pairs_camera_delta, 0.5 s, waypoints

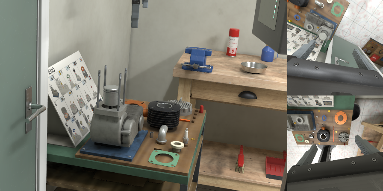R 5 -384 1986, -8 95 31, -2 -31 95, 110. L -29 -239 1529, -8 95 31, 2 31 -95, 110. Base. Camera 1542, 8 -95 -31

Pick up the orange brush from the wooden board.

R: position x=+1 y=-1 z=-2 rotation rx=+0.1 ry=+0.0 rz=+0.1 | L: position x=+2 y=-1 z=-2 rotation rx=+0.1 ry=+0.0 rz=+0.1 | base forward=+0 left=+0 turn_left=+14.6
